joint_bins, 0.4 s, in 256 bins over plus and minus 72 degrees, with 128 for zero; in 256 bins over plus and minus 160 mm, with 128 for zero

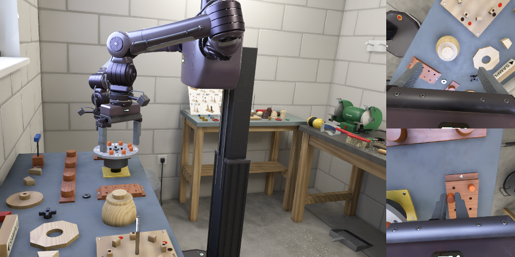R joints 81 37 -117 89 -57 -7 -38, 469 -195 81, 1 0 -100, 1 -100 0, 16. L joints 121 68 -133 105 -73 6 66, 439 380 253, 0 0 -100, 84 54 0, 110. Torso joints 915. Base. Camera 538 1333 552, -31 -92 -25, -95 30 7

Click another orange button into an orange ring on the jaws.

136 117 137 135 112 131 146 0 128 128 128 128 128 128 128 255 128 128 128 128
